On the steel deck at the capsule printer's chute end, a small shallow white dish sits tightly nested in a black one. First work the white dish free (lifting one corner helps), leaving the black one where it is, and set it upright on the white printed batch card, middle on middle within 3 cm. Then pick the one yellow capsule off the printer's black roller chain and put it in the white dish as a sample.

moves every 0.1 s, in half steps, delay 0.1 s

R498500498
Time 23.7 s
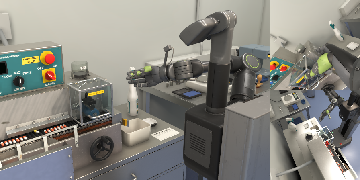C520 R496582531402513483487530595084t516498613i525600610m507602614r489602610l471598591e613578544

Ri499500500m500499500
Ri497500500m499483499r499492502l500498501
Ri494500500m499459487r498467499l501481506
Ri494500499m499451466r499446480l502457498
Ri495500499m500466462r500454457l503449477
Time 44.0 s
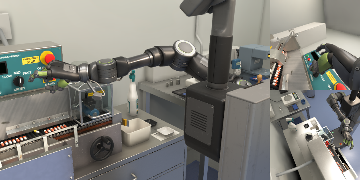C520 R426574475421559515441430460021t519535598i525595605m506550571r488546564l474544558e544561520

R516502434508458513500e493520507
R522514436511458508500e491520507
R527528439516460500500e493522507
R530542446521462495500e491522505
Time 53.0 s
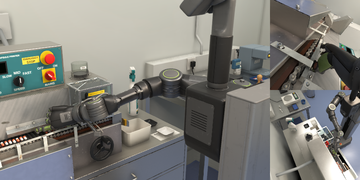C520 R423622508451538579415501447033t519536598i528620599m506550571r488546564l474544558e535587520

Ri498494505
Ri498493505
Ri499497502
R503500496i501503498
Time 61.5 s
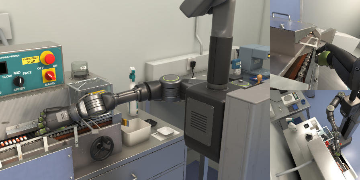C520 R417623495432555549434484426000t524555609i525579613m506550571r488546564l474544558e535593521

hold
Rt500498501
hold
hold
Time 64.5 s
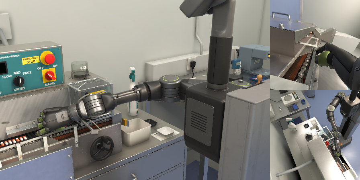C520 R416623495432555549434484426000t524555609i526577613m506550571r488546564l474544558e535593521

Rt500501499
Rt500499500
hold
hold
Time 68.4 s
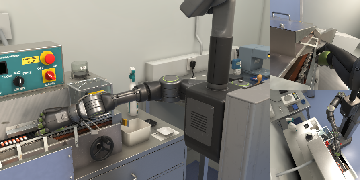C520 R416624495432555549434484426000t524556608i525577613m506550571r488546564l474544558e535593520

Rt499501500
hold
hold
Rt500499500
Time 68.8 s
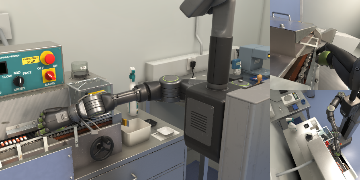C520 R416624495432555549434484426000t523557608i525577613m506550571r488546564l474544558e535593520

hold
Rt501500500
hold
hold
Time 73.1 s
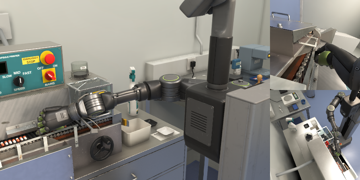C520 R416623495432555549434484426000t525558607i524574613m506550571r488546564l474544558e535592521

R500498500494502501500
R500498500492502501500i500499500
Ri500499500
Ri500499500
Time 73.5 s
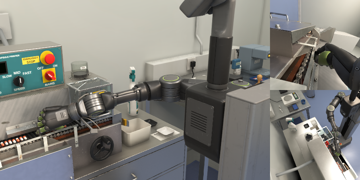C520 R416623495432556547434481428000t525558607i524573613m506550571r488546564l474544558e535592521

hold
hold
Ri500503500
hold
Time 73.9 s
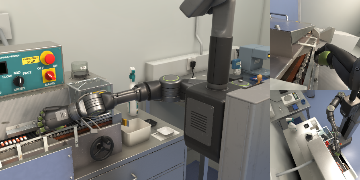C520 R416623495432556547434481428000t525558607i524573613m506550571r488546564l474544558e535593521

hold
Ri500503500
hold
Ri500503500
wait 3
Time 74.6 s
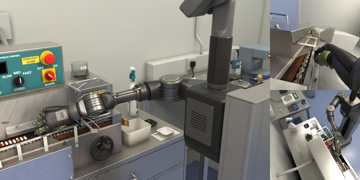C520 R416623495432556547434481428000t525559607i524578613m506550571r488546564l474544558e535593521

R502500500512496500500
R502500500522490499500
R502502500520490501500
R502504500
R502504500502500500500
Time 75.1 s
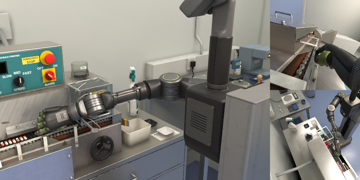C520 R416623495430552550437489423000t525559607i524578613m506550571r488546564l474544558e535591521

hold
hold
hold
R502498498502498498500
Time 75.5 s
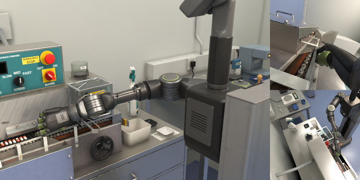C520 R416623495430551550437489423000t525559607i524579613m506550571r488546564l474544558e535591521

R504498499503498496500
R506498501501500494500
R506498501499502496500
R506498501499504496500i500499500
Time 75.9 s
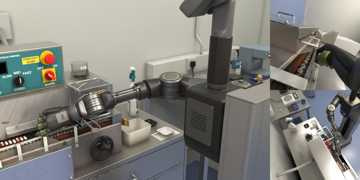C520 R417623495431552550438491422000t525559607i524579613m506550571r488546564l474544558e535590520

R504498499496504497500
R505498497496506497500
R506500499496506497500t501500500i501499500
R506498499496504497500t502501500
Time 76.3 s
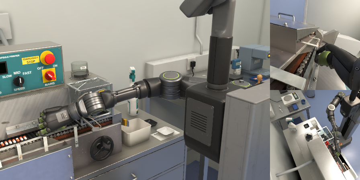C520 R417623496433555551435491424000t525558607i524579613m506550571r488546564l474544558e535589520

R506498501496504497500
Ri500499500
R502500500500502498500t500499501i499499500
Rt500497501
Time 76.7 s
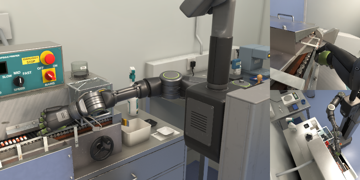C520 R418623495436557552433491427000t526560607i525579613m506550571r488546564l474544558e535589521

Rt500498500
hold
Rt500497501
hold
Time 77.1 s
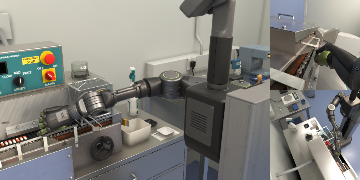C520 R418623495436557552433491427000t525559606i524579613m506550571r488546564l474544558e535589520

Rt500500501
Rt501501500
Ri501499500
Rt501499500
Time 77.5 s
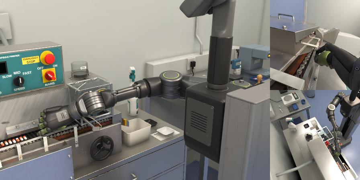C520 R418623495436557552433491427000t525559606i524579613m506550571r488546564l474544558e535589520

Rt501498501
Ri500499500
Rt501499501
Rt500499501i499499500
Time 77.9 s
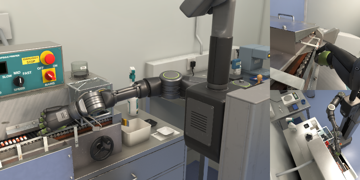C520 R418623495436557552433491427000t526559606i525579613m506550571r488546564l474544558e535589520

hold
Rt500497501
Rt500496502
Rt500495502
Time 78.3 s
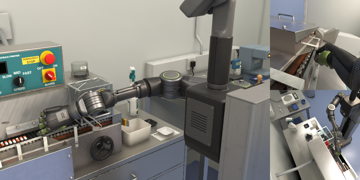C520 R418623495436557552433491427000t525559607i524579613m506550571r488546564l474544558e535589520

R500500500500498500500
R500500500500496500500t500496502i501499500
R500500502t500498501
Rt501501500
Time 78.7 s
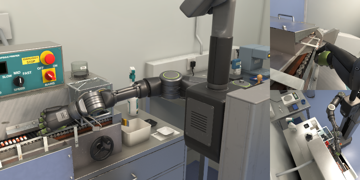C520 R418623495435557551434491426000t525558607i524579613m506550571r488546564l474544558e535589520

R500500502502500500500
Ri499499500
hold
Ri500499500
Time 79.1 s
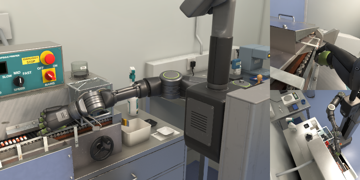C520 R418623495435556551434492425000t525559607i525579613m506550571r488546564l474544558e535589520

Rt501498501
hold
Rt501497501i501499500
Rt501496502
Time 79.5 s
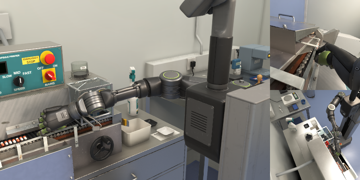C520 R418623495435556551434492425000t525559607i525579613m506550571r488546564l474544558e535589520

Rt500496502
R502500500
hold
Rt500498501i500499500
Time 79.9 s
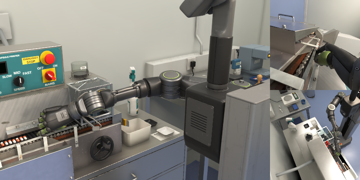C520 R418623495435556551434492425000t525558607i525578613m506550571r488546564l474544558e535589520

hold
hold
Rt500499501
hold
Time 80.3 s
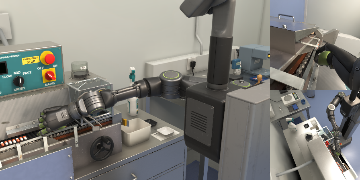C520 R418623495435556551434492425000t525558607i525578613m506550571r488546564l474544558e535589520

hold
Rt501499500
Rt501498501i499499500
hold
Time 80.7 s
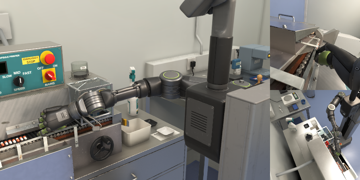C520 R418623495435556551434492425000t525558608i525578613m506550571r488546564l474544558e535589520

Rt501498501
Ri500499500
Ri501499500
hold
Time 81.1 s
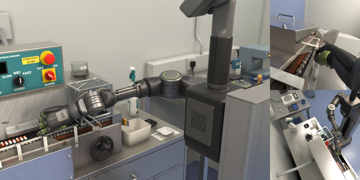C520 R418623495435556551434492425000t525558607i525578613m506550571r488546564l474544558e535589520

hold
hold
hold
hold
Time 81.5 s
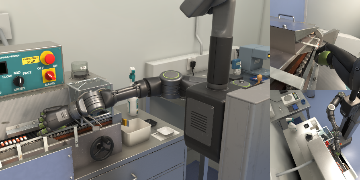C520 R418623495435556551434492425000t525558607i525578613m506550571r488546564l474544558e535589520

hold
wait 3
Ri499499500
hold
hold
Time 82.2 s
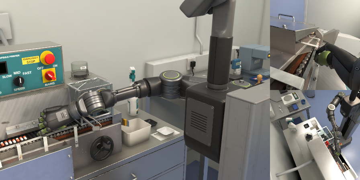C520 R418623495435556551434492425000t525558607i525578613m506550571r488546564l474544558e535589520

Ri500499500
Ri501499500
hold
hold
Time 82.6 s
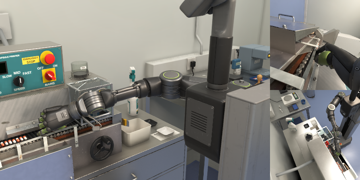C520 R418623495435556551434492425000t525558607i525578613m506550571r488546564l474544558e535589520

hold
hold
hold
hold
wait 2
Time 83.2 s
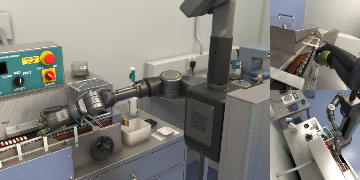C520 R418623495435556551434492425000t525558607i525578613m506550571r488546564l474544558e535589520

Ri499499500
hold
hold
Ri500499500
Rt501499500i501499500
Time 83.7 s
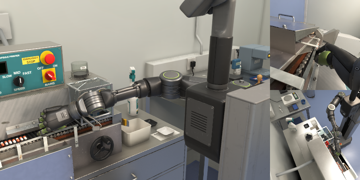C520 R418623495435556551434492425000t525558607i525578613m506550571r488546564l474544558e535589520

R502498498
hold
hold
R500498500
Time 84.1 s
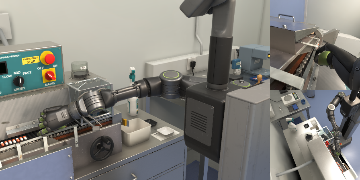C520 R418623495435556551434492425000t525558607i525578613m506550571r488546564l474544558e535589520

Rt501501500
hold
Rt500502500i499499500
hold
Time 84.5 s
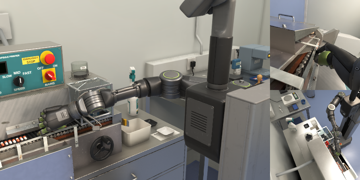C520 R418623495435556551434492425000t526558607i526578613m506550571r488546564l474544558e535588520

R500496498t499501499
R502494498t498499500
R502492498i501499500
Rt500499500i501499500
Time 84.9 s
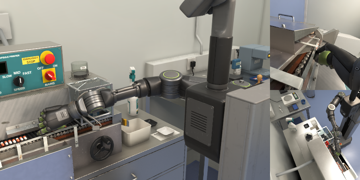C520 R418622495435556551434492425000t525559607i525578613m506550571r488546564l474544558e535588520

hold
Ri500499500
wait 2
R500494500
R502488500i499499500
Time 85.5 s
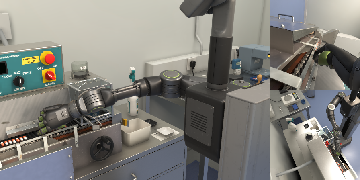C520 R418622495435556551434492425000t525558607i525576613m506550571r488546564l474544558e535588520

R502484498
R505486497i500499500
Ri500499500
hold
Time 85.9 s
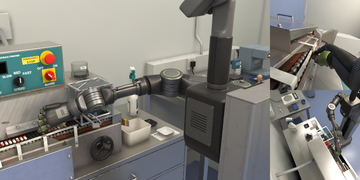C520 R418620495435556551434492425000t525558607i525575613m506550571r488546564l474544558e535587520

Ri500499500
Ri500499500
Ri500499500
R508492499494506497500i500499500
R518482501489514490500i500499500
R526472504484520485500i500499500
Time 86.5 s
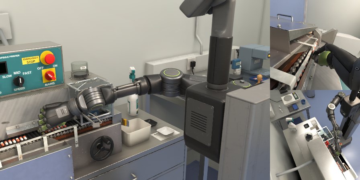C520 R419619495436557551433491426000t525558607i525574613m506550571r488546564l474544558e535586521

R530470504482522483500i500499500e507484507
R530470504480522483500i500499500
R530472504480522483500i500499500
R522478503486516488500i500499500
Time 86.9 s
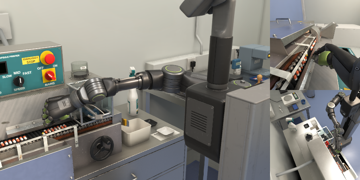C520 R424614496450569552423491437000t525558607i525573613m506550571r488546564l474544558e536583522

R512488500i500499500
R504496499498502498500
Ri500499500
hold
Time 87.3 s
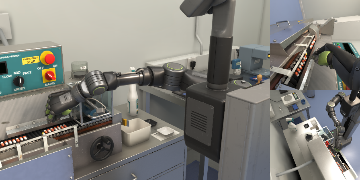C520 R427612496457575550418491443000t525558607i525572613m506550571r488546564l474544558e537581522

Ri500499500
hold
Rt499505497i500501500
Ri499503500
hold
Rt499504498i499503500
Ri500503500
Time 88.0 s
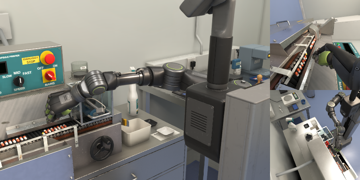C520 R427612496457575550418491443000t524561605i524574614m506550571r488546564l474544558e537581522

Rt499503498
Rt499503498i500503500
hold
Rt499502499i500503500
hold
Ri501503500
hold
Ri500503500
Ri500499500
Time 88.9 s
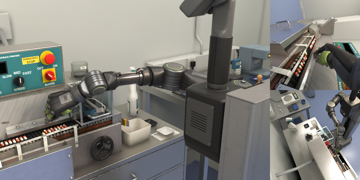C520 R427612496457575550418491443000t522565603i525582614m506550571r488546564l474544558e537581522

Rt501505497i500503500
hold
Rt501505497
Rt501503498i500503500
Rt500501499
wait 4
R494512499495504505500
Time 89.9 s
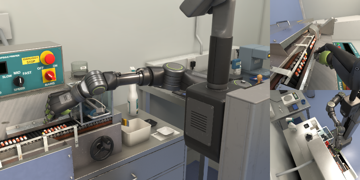C520 R427612496457575550418491443000t523568601i525586613m506550571r488546564l474544558e537581522

R488526498488508510500
R484536498486510514500
R484534500486510514500
R486530500486508512500
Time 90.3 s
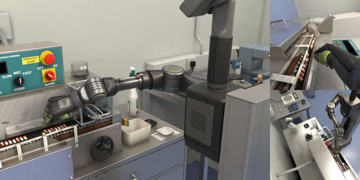C520 R424617496455576547416482449000t523568601i525586613m506550571r488546564l474544558e536583522

R490528501488504510500
R492524501491502509500
R495518503
R498510502497500504500
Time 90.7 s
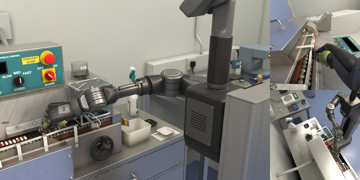C520 R422622496451576543416473453000t523568601i525586613m506550571r488546564l474544558e536588522

hold
hold
R502498500
Re502508502
hold
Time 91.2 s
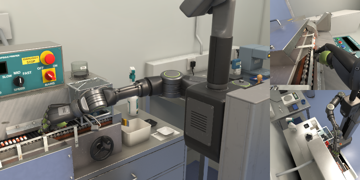C520 R422623497450576542417472453000t523568601i525586613m506550571r488546564l474544558e536589522

hold
R500496498500500500500
hold
hold
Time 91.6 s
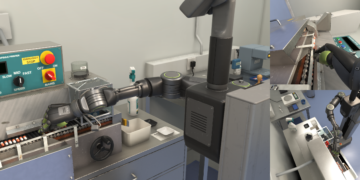C520 R422623497451576542416472453000t523568601i525586613m506550571r488546564l474544558e536590523

R502502500
R502504500
R500506500
R500506498
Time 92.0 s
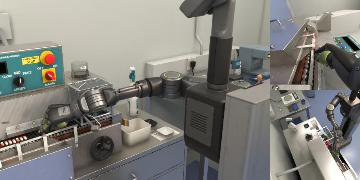C520 R422624497451576542416472453000t523568601i525586613m506550571r488546564l474544558e536590522

R500506498
R502504498
hold
hold
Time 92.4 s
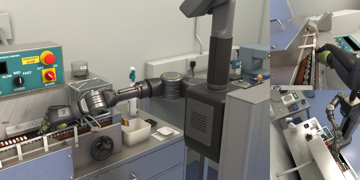C520 R421625496451576542416472453000t523568601i525586613m506550571r488546564l474544558e536590522

hold
R500500498
hold
R499500496
R499498496
R499498496
